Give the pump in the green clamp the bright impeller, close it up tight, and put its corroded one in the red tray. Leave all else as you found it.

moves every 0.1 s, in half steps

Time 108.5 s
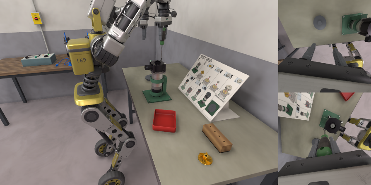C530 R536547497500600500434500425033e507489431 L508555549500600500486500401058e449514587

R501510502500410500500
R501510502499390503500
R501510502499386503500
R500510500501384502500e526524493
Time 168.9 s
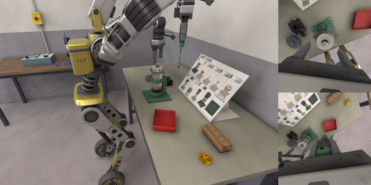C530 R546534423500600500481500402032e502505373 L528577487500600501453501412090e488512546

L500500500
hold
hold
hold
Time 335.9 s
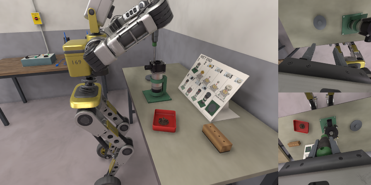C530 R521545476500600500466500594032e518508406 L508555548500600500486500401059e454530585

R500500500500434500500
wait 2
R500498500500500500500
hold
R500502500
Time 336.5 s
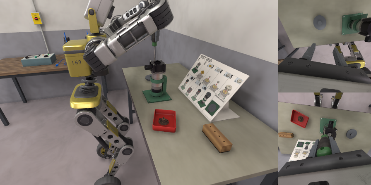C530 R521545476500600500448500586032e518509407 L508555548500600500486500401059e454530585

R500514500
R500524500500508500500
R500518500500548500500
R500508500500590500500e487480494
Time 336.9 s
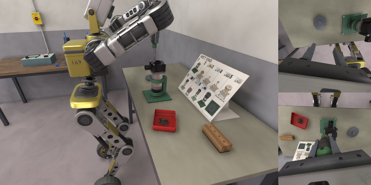C530 R521547476500600500462500592032e518509406 L508555548500600500486500401059e454530585

R500510500498610501500e482474495
R500510500498614501500e482474498
R498510501498614501500e482474498
R498510501498614501500e480472499
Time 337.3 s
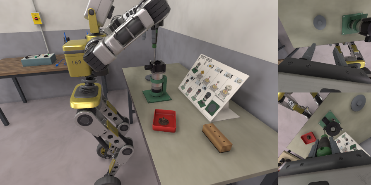C530 R521547476500600500543500590032e514503405 L508555548500600500486500401059e454530585

R501510502498616501500e477472501
R501510502498616501500e478474502
R500510500498614501500e476474504
R500510500500614500500e473472503
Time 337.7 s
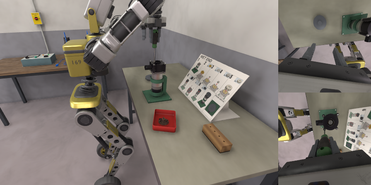C530 R521547476500600500597500525032e509496405 L508555548500600500486500401059e454530585

R500510500500614500500e470472505
R500510500498616501500e469472508
R500510500498616501500e469472511
R500510500498614501500e465474513
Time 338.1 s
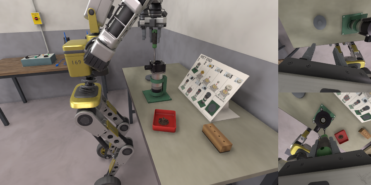C530 R522547476500600500582500443032e502490407 L508555548500600500486500401059e454530585

R500510500498614501500e465474516
R500510500498614501500
R500510500497616499500e477484512
R498510501499616498500e492496505
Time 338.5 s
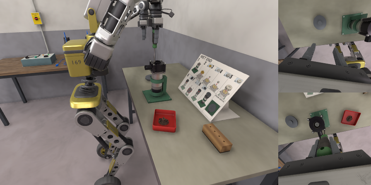C530 R522547476500600500510500400032e495485410 L508555548500600500486500401059e454530585

R499510498500614500500e500500500
R501510497500614500500e502502499
R500510500498616501500e501502502
R500508500498608501500e498498504
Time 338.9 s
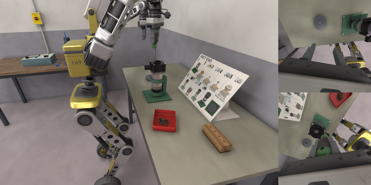C530 R521547476500600500431500428032e494485409 L508555548500600500486500401059e454530585

R500496500498566501500e492496503
R500486500500516500500
R500484500500456500500
R500492500500410500500
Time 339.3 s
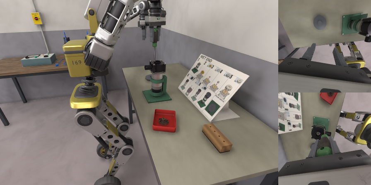C530 R521545476500600500421500438032e495485409 L508555548500600500486500401059e454530585

R500500500500392500500
R501500502501388502500
R501500502501386502500
R501500502500386500500e531524492
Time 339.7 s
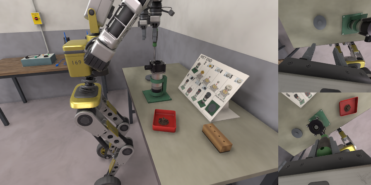C530 R522545476499600500494500400032e504492406 L508555548500600500486500401059e454530585

R498500501500388500500e521518496
R498500501501388502500e519518497
R500500500501386502500
R500500500502386499500
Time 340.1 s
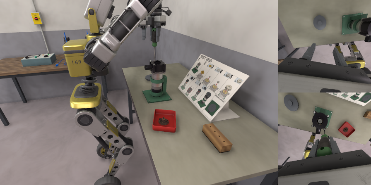C530 R521545476499600500572500430032e509497406 L508555548500600500486500401059e454530585

R498500501502386499500
R498500501500386500500e521526503
R500500500498388501500
R500500500500388500500
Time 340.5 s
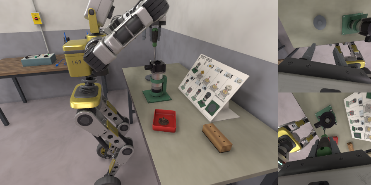C530 R521545476500600500600500509032e514503406 L508555548500600500486500401059e454530585

R498500501501386502500
R499500498501386502500e517524504
R499500498500386500500e508514502
R499498498500386500500e504506502
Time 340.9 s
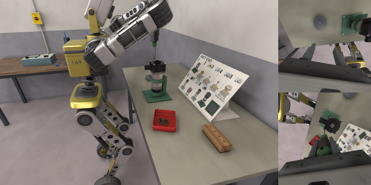C530 R521545476500600500558500582032e518508406 L508555548500600500486500401059e454530585

R499500498500386500500e500498500
R500500500500386500500e503502501
R500498500500386500500e500500500
R500498500500394500500e500502500
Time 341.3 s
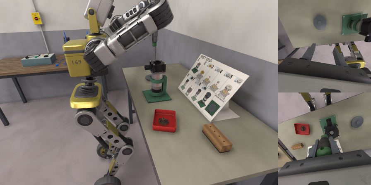C530 R521545476500600500475500597032e518508406 L508555548500600500486500401059e454530585

R500498500500436500500
R500500500500478500500
hold
hold
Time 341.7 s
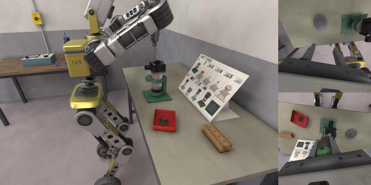C530 R521545476500600500448500586032e518509407 L508555548500600500486500401059e454530585

R500514500
R500526500500508500500
R500520500500546500500
R500510500498590501500e487478494
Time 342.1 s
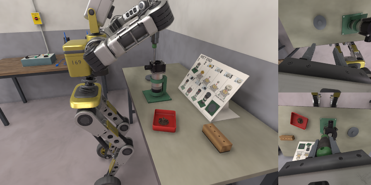C530 R521547476500600500462500592032e519509406 L508555548500600500486500401059e454530585

R500510500498610501500e481472496
R500510500498614501500e482474498
R500510500498616501500e482474498
R500510500498616501500e479472501
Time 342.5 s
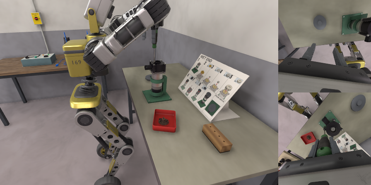C530 R521547476500600501544500590032e514503405 L508555548500600500486500401059e454530585

R498510501498614501500e478474502
R498510501498614501500e476474504
R500510500498614501500e474472505
R500510500498614501500e474472505
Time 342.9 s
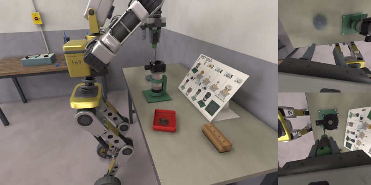C530 R521547476500600500597500526032e508496405 L508555548500600500486500401059e454530585

R500510500498616501500e473472506
R500510500498616501500e469472508
R500510500498614501500e467474512
R500510500498614501500e465474513
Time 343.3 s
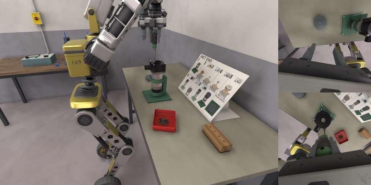C530 R522547476500600500582500443032e502490407 L508555548500600500486500401059e454530585

R500510500498616501500e464474514
R499510498500616500500
R499510498500614500500e476484511
R500510500498614501500e493496507
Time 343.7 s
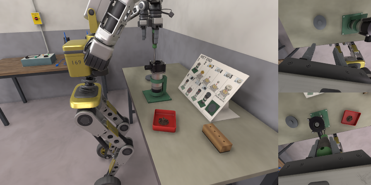C530 R521547476500600501510501401032e494485409 L508555548500600500486500401059e454530585

R500510500498616501500e502502503
R500510500498616501500e503502501
R499510498500614500500e503500501
R500508500498606501500e497498502
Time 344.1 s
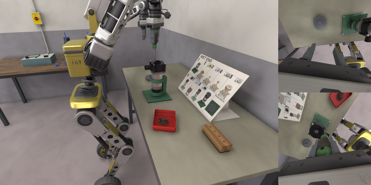C530 R521547476500600500431500427032e494485409 L508555548500600500486500401059e454530585

R500496500498568501500e493496504
R500486500498518501500
R498486501500456500500
R500494500502410499500
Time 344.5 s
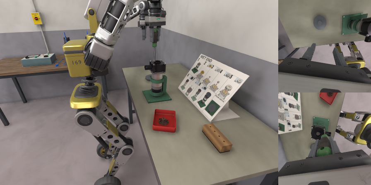C530 R521545476500600500421500438032e495485409 L508555548500600500486500401059e454530585

R502498499500390500500
R501498502500388500500
R499498503501388502500e532526491
R500500500501386502500
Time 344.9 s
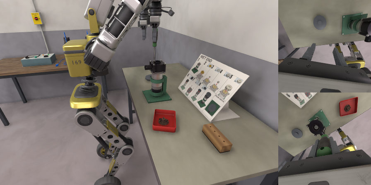C530 R521545476500600500494500400032e503491407 L508555548500600500486500401059e454530585

R500500500500386500500
R501500502500388500500e522520498
R499500503501388502500
R498500501501386502500
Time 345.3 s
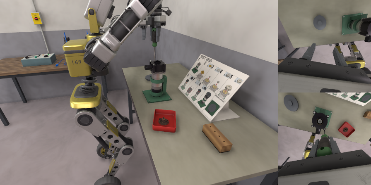C530 R521545476499600500572500430032e509497406 L508555548500600500486500401059e454530585

R500502500502386499500e522526498
R500500500502386499500
R497498499500386500500
R500500500500386500500
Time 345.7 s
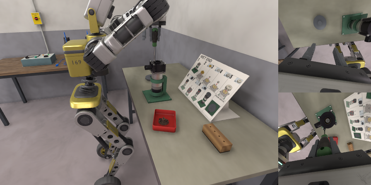C530 R521545476500600500600500509032e514503406 L508555548500600500486500401059e454530585

R500500500500388500500e519526504
R497500499498388501500
R497500499498386501500e509516503
R500500500501386502500e503506501
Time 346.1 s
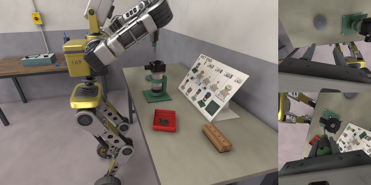C530 R521545476500600500558500582032e518508407 L508555548500600500486500401059e454530585

R500498500501386502500e502502499
R500498500500386500500e502502499
R500500500500386500500e499498498
R500500500500394500500e499500498
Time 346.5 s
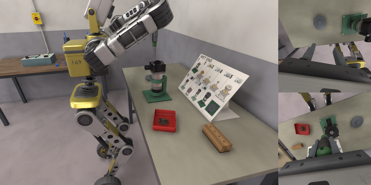C530 R521545476500600500475500597032e518508406 L508555548500600500486500401059e454530585

R499500498500434500500
hold
R500500500500496500500
hold
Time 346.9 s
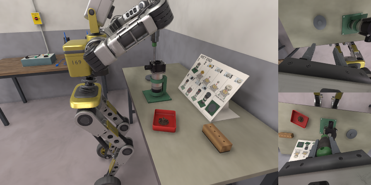C530 R521545476500600500448500586032e518509406 L508555548500600500486500401059e454530585

hold
R501512502
R501524502500506500500
R502518499500538500500
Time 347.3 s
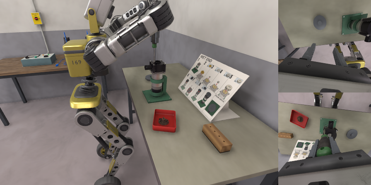C530 R521547476500600500450500586032e519510406 L508555548500600500486500401059e454530585

R500510500500572500500
R500510500500588500500e486480497
R501510502498590501500e483476496
R501510502498590501500e484478498
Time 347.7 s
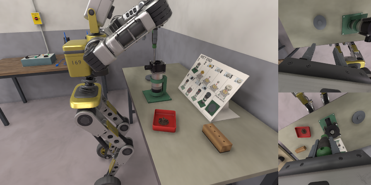C530 R521547476500600500499500600032e516506405 L508555548500600500486500401059e454530585

R500510500498590501500e486480500
R500510500500590500500e484480498
R500510500500592500500e484480498
R501510502498592501500e484480501
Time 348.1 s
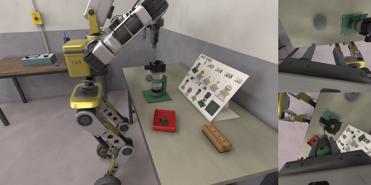C530 R521547476500600501568500573032e512501405 L508555548500600500486500401059e454530585

R501510502498588501500e483480504
R500510500500576500500e484482501
R500510500500562500500e487486501
R500510500500556500500e488488503
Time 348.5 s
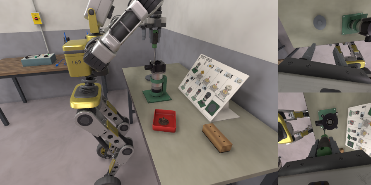C530 R521547476500600500597500525032e508496405 L508555548500600500486500401059e454530585

R501510502498556501500e488488503
R500510500498556501500e488486503
R500510500500552500500e488488503
R500510500500534500500
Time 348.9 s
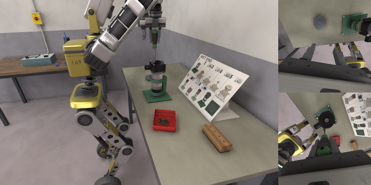C530 R521547476500600500599500484032e505493406 L508555548500600500486500401059e454530585

hold
hold
R500510500500508500500
R500510500500514500500
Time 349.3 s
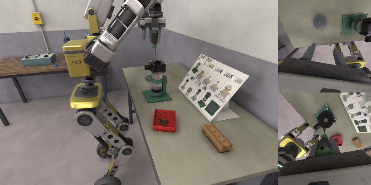C530 R521547476500600500597500477032e505493406 L508555548500600500486500401059e454530585

R500510500500516500500
R501510502498516501500
R501510502498518501500
R500510500500518500500
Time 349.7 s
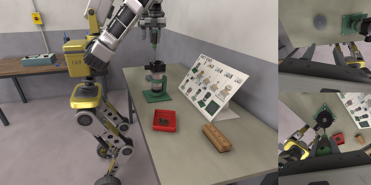C530 R521547476500600500594500466032e504492407 L508555548500600500486500401059e454530585

R500510500500518500500
R500510500501518502500
R500510500501514502500
R500510500500510500500
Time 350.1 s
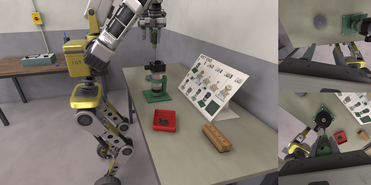C530 R521547476500600500590500456032e503491407 L508555548500600500486500401059e454530585

R500510500500508500500
R500510500501508502500
R500510500499508503500
R501510502498508501500
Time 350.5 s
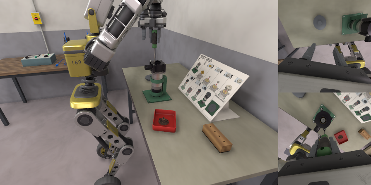C530 R521547476500600500588500453032e503491407 L508555548500600500486500401059e454530585

R500510500500508500500
R500510500501508502500
R500510500501508502500
R500510500500510500500
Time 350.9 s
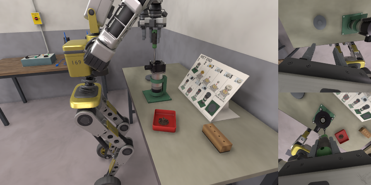C530 R521547476500600500586500449032e503491407 L508555548500600500486500401059e454530585

R500510500500510500500
R501510502499510503500
R501510502499512503500
R500510500500516500500
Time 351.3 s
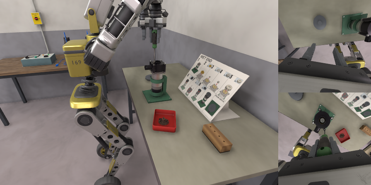C530 R522547476500600500583500444032e502491407 L508555548500600500486500401059e454530585

R500510500500514500500
R500510500501510502500
R500510500501510502500
R500510500500510500500
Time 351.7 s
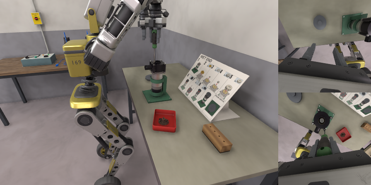C530 R521547476500600500580500440032e502490407 L508555548500600500486500401059e454530585

R501510502498510501500
R500500500500500500500
hold
hold
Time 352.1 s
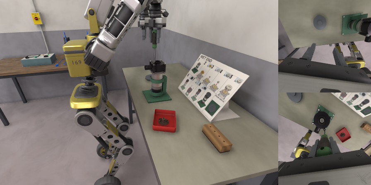C530 R521547476500600500581500441032e502490407 L508555548500600500486500401059e454530585

hold
hold
hold
R501500502500498500500
R501498502500492500500
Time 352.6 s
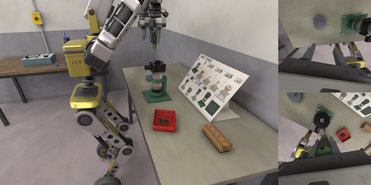C530 R521547476500600500581500442032e502490407 L508555548500600500486500401059e454530585

R500492500500494500500
R500482500500496500500
R501470502500494500500
R503468505500488500500
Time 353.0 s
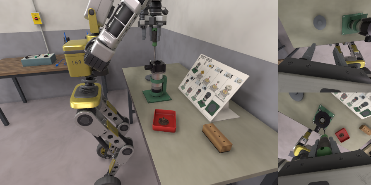C530 R522544476500600500584500445032e502490407 L508555548500600500486500401059e454530585

R507478510500472500500
R511492517500452500500
R517500522500430500500
R518500529500414500500e525526531
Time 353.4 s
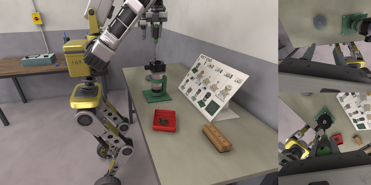C530 R524541480500600500598500478032e505493411 L508555548500600500486500401059e454530585

R521498532500406500500e521526536
R521498532500404500500e521528536
R521500532500404500500e519528537
R521500532500404500500e516528540
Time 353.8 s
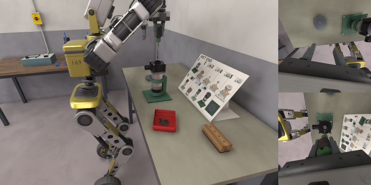C530 R529541487500600500588500548032e510499419 L508555548500600500486500401059e454530585

R521500532500404500500e512526540
R521500532500404500500e508526542
R520498530500406500500e504524543
R518498529500412500500e500520540
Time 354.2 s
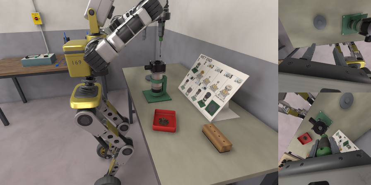C530 R533540494500600500534500594032e512505428 L508555548500600500486500401059e454530585

R515500524500428500500e498516534
R511500517500448500500e497512525
R505500508500472500500e497506514
hold
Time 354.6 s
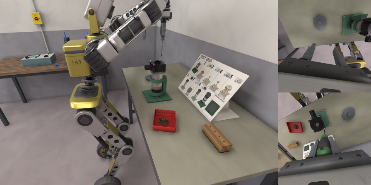C530 R536540498500600500495500600032e511508434 L508555548500600500486500401059e454530585

hold
hold
R498518501
R496536500
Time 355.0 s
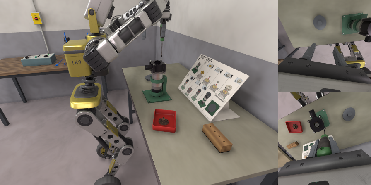C530 R535543498500600500494500600032e512508433 L508555548500600500486500401059e454530585

R497536499
R500526500501508502500
R500514500500546500500
R499512503500588500500
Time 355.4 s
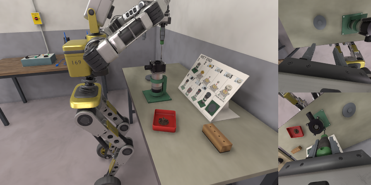C530 R535547498500600500518500598032e513510431 L508555548500600500486500401059e454530585

R501510502498608501500
R501510502498614501500e488486500
R501510502500614500500
R501510502500614500500
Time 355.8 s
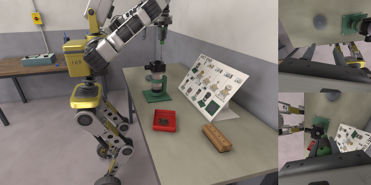C530 R535547498500600501586500551032e511506431 L508555548500600500486500401059e454530585

R501510502498614501500
R501510502498612501500
R500510500500612500500
R500510500500614500500e485482503
